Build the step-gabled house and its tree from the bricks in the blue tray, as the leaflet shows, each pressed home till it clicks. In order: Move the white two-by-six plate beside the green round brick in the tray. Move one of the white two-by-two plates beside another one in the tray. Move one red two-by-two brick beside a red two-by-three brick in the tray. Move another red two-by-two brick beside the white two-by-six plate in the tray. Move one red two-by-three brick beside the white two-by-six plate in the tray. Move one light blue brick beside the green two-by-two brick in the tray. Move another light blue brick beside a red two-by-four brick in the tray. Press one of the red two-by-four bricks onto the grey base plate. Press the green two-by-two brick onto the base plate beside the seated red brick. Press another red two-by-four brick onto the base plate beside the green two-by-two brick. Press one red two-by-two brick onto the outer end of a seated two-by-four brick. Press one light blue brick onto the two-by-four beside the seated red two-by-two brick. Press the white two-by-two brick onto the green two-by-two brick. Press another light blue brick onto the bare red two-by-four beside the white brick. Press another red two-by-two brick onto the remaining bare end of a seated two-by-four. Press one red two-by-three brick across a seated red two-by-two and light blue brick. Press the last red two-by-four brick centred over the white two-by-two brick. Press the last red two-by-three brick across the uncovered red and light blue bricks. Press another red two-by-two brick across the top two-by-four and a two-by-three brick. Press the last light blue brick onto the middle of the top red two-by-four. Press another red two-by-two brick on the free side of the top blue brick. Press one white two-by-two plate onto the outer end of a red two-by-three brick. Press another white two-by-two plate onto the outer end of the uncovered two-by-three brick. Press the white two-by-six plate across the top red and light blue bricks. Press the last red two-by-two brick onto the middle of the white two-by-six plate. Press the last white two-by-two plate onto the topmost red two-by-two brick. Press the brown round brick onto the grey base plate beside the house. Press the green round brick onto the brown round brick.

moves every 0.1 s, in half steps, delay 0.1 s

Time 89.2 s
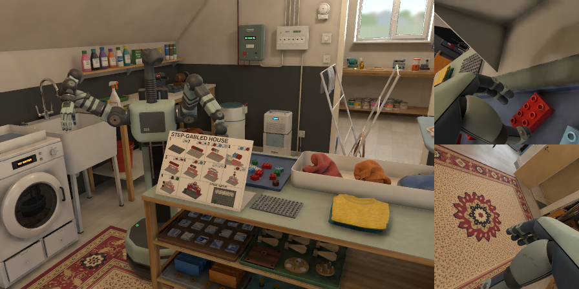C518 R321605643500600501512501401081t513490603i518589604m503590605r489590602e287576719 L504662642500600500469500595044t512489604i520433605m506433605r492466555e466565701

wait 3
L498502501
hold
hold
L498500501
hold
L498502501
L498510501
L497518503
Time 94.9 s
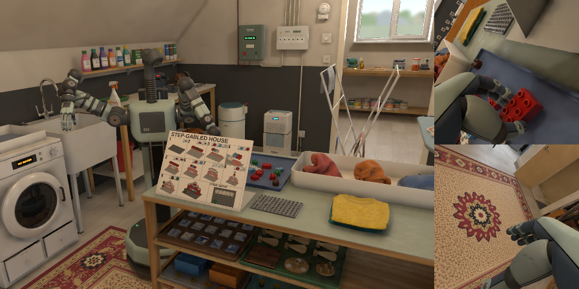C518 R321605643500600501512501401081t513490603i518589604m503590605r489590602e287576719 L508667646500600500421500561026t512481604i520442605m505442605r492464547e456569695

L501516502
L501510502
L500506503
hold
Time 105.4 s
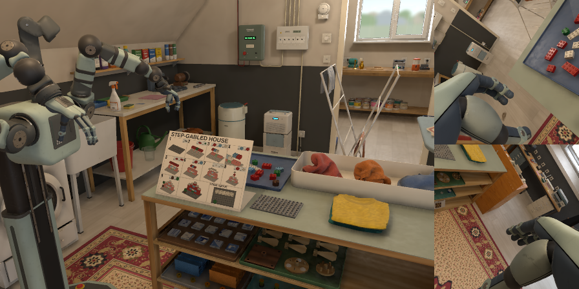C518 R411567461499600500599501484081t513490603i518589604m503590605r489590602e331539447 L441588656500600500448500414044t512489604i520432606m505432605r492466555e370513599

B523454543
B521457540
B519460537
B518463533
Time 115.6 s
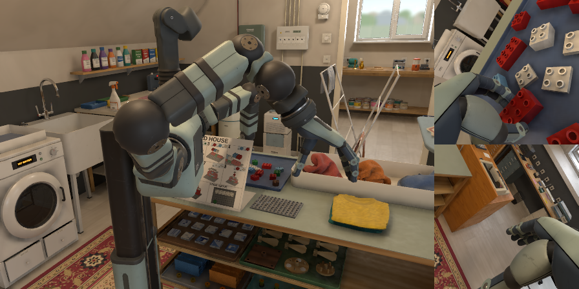C518 R549567400499600500599501489081t513490603i518589604m503590605r489590602e468539384 L509670647500600500578500438029t512483604i520441606m505441605r492466555e531563596

Lt501496499i500503499m500502499
Lt501488497i499506498m500504498r500500498
Lt502480495i499509497m500506497
Lt501480495m499507497r500500497
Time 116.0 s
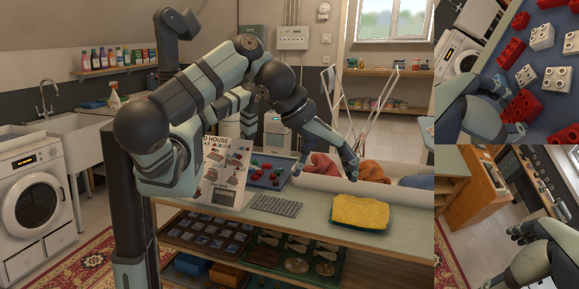C518 R549567400499600500599501489081t513490603i518589604m503590605r489590602e468539384 L509670647500600500578500438027t513482604i520443605m506443605r492466553e531563596

Li499510497m499508497
Lr500500498
Lr500500498
Lt502481496r500500498
hold
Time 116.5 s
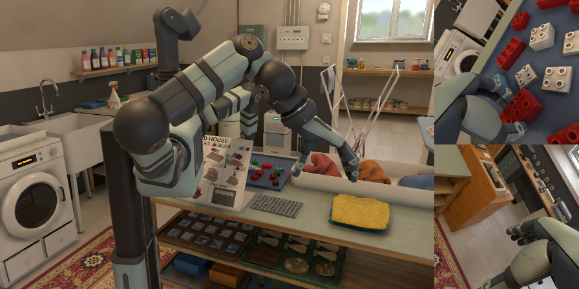C518 R549567400499600500599501489081t513490603i518589604m503590605r489590602e468539384 L509670647500600500578500438026t512482604i520443605m505443605r492466550e531563596

L498498499r500500498
L498488499
L500476500500502500500
L508456496500512500500r500499499
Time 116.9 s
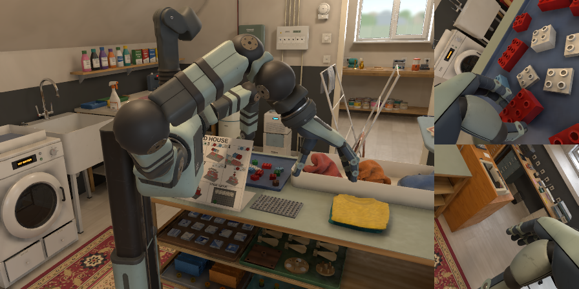C518 R549567400499600500599501489081t513490603i518589604m503590605r489590602e468539384 L509668647500600500578500437026t512482604i520443605m505443605r492466549e530560596

L523438492500522500500
L549438483500530500500
L573448474500536500500
L590464464500538500500t503481495r500499499
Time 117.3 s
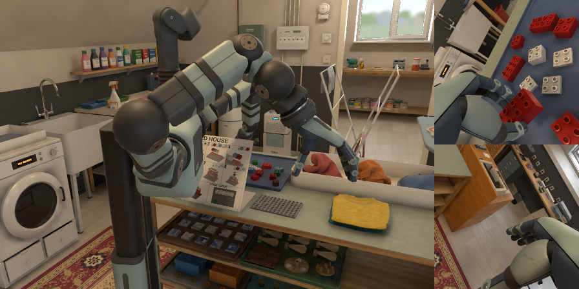C518 R549567400499600500599501489081t513490603i518589604m503590605r489590602e468539384 L519655644500600500563500422026t512482604i520443605m505443605r492465548e532549586

L594478459500538500500
L593488456500538500500
L591494452498538499500e520490438
L587498444498538499500
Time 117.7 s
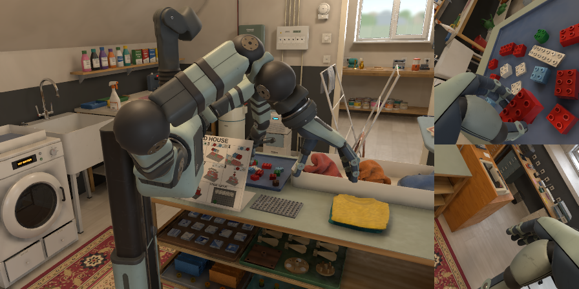C518 R549567400499600500599501489081t513490603i518589604m503590605r489590602e468539384 L540651634500600500539500408026t513482604i520443605m505443605r492464547e536546573

L583500436500540500500
L576502429501540498500
L567502420500538497500
L550502410498538499500
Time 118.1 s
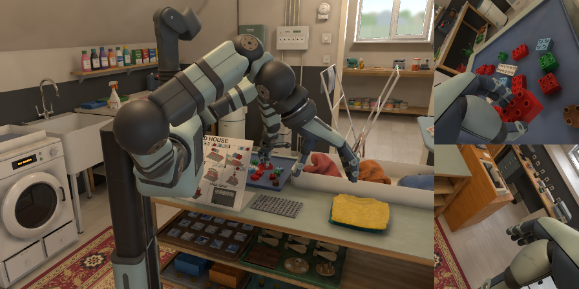C518 R549567399499600500599501489081t513490603i518589604m503590605r489590602e468539384 L557651618501600501510500400026t513482604i520443605m505443605r492464547e539546560

L532502405498538499500
L509506398500538500500
L492510398500538500500
L476518406498536499500
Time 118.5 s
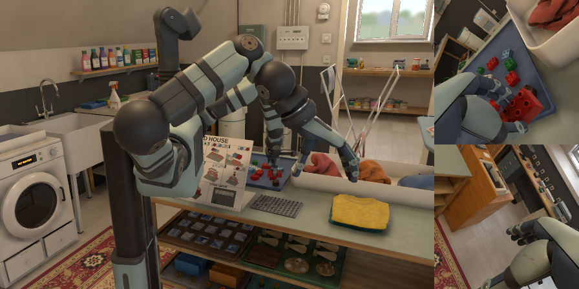C518 R549567399499600500599501489081t513490603i518589604m503590605r489590602e468539384 L560651597501600501481501402026t513482604i520443605m505443605r492464547e538543545

L466528417498534499500
L467538439500528500500
L475544462500524500500
L487538481498516499500
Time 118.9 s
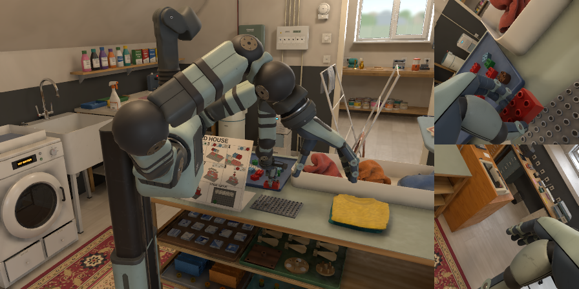C518 R549567399499600500599501489081t513490603i518589604m503590605r489590602e468539384 L554659582501600500460501408026t513482604i520443605m505443605r492464547e539549535

L494528495498510499500
L497516500
L496508502
hold
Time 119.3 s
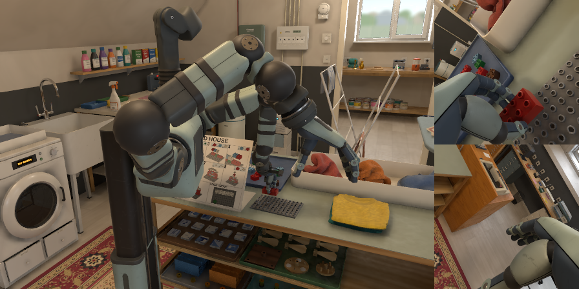C518 R549567399499600500599501489081t513490603i518589604m503590605r489590602e468539384 L554662581502600500456501410026t513482604i520443605m505443605r492464547e541552535

hold
hold
hold
L499502504
L501502506
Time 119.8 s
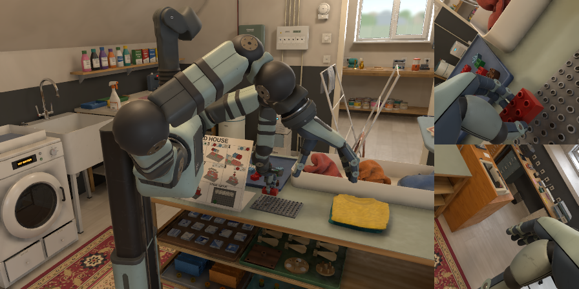C518 R549567399499600500599501489081t513490603i518589604m503590605r489590602e468539384 L553662581502600500456500410026t513482604i520443605m505443605r492464547e541552535

hold
hold
Lt501481495m500507498
hold
L496506502500502500500
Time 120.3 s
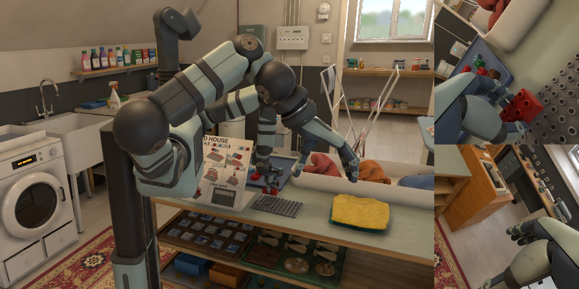C518 R549567399499600500599501489081t513490603i518589604m503590605r489590602e468539384 L554662582502600500456500410026t512482604i520443605m505443605r492464547e541552535

L492512501500502503500
L490518500500502503500
L491524499502504501500
L493524500
